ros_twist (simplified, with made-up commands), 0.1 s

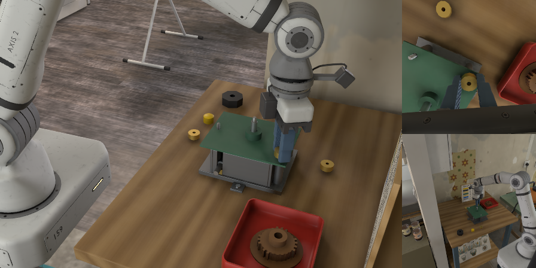R 573 114 944, 0 0 -100, 45 -89 0, 23. Base. Camera 641 -534 1412, -27 78 -56, 95 33 0

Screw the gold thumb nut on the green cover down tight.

twist: {linear: {x: 0.000, y: 0.000, z: 0.000}, angular: {x: 0.00, y: 0.00, z: -0.04}}
gripper: {position: 0.034}
cmd_vel: {linear: {x: 0.000, y: 0.000}, angular: {z: 0.00}}
